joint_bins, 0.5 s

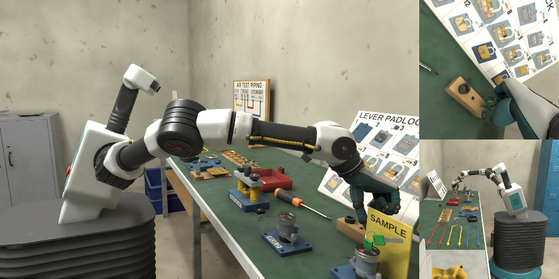R joints -8 125 57 -47 42 150, 616 -615 50, -5 -32 -94, 100 -6 -3, 7, tips 15 31 124, 16 62 126, 6 43 74, -10 40 66, -21 39 60. Torso joints 72. Base. Camera 63 -1036 365, 36 91 -19, 93 -37 -2

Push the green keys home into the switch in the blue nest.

128 128 128 128 128 128 1 128 133 128 129 121 128 128 128 128 128 128 128 128 128 128 128 128 128 128
